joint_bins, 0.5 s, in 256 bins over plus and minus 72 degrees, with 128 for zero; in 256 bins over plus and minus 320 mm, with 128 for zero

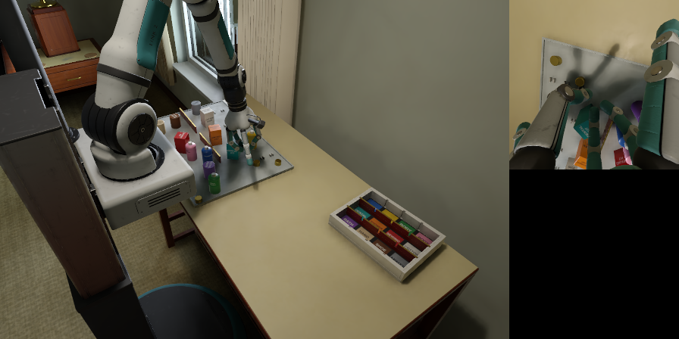R joints -25 28 127 -22 23 -93, 456 145 111, 11 -11 -99, -73 67 -15, 20, tips 0 -18 146, 112 -37 130, 11 14 146, -11 15 147, -112 -36 129. Torso joints 773. Base. Camera -44 -661 799, 43 64 -64, 83 -55 0

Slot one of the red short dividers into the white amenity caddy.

97 131 122 131 126 93 32 128 128 128 128 128 128 128 128 128 128 128 128 128 128 128 128 128 128 128
